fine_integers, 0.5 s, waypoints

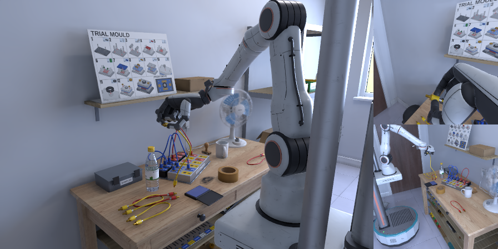R 580 -12 353, 7 62 -78, 95 20 25, 1, tips 24 48 154, 26 77 156, 9 64 89, -15 61 80, -31 59 72. Base. Camera -209 718 641, 65 -71 -25, -74 -67 0
58040,-1181,35259,-16022,-21600,-8199,103,2406,4824,15430,2627,7720,15586,939,6394,8899,-1469,6099,7955,-3119,5917,7222,0,0,0

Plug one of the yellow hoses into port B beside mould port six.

57977,-2594,40259,-16027,-21609,-8191,0,2895,7816,13835,3324,4821,13403,937,6346,9009,-1435,6167,7865,-3042,5909,7249,23,-39,0
